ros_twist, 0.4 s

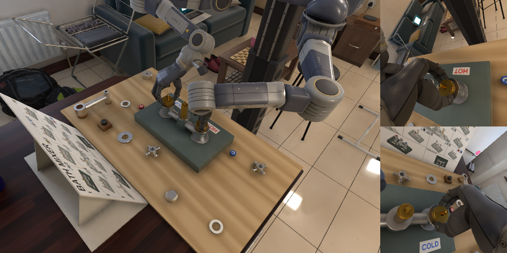R 469 -84 128, 2 0 -100, 87 -49 2, 35, tips 14 21 124, 24 71 125, 6 71 125, -10 43 56, -22 42 51. L 467 86 127, 0 -1 -100, 82 57 -1, 35, tips 16 -20 124, 24 -70 125, 6 -71 125, -10 -43 56, -22 -42 51. Base. Camera 938 414 713, -53 -43 -73, -68 73 7

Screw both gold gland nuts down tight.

right_twist: {linear: {x: 0.001, y: 0.000, z: -0.002}, angular: {x: 0.00, y: 0.00, z: 0.87}}
right_gripper: {position: 0.042}
right_thumb: {thumb_x: -0.005, thumb_y: -0.037, thumb_z: 0.005}
right_index: {index_x: 0.002, index_y: 0.016, index_z: 0.001}
right_middle: {middle_x: 0.000, middle_y: 0.017, middle_z: 0.002}
right_ring: {ring_x: 0.000, ring_y: 0.000, ring_z: 0.000}
right_little: {little_x: 0.000, little_y: 0.000, little_z: 0.000}
left_twist: {linear: {x: 0.000, y: 0.000, z: -0.002}, angular: {x: -0.01, y: 0.00, z: 0.89}}
left_gripper: {position: 0.042}
left_thumb: {thumb_x: 0.000, thumb_y: 0.034, thumb_z: 0.004}
left_index: {index_x: 0.001, index_y: -0.019, index_z: 0.002}
left_middle: {middle_x: 0.000, middle_y: -0.017, middle_z: 0.003}
left_ring: {ring_x: 0.000, ring_y: 0.000, ring_z: 0.000}
left_little: {little_x: 0.000, little_y: 0.000, little_z: 0.000}
cmd_vel: {linear: {x: 0.000, y: 0.000}, angular: {z: 0.000}}
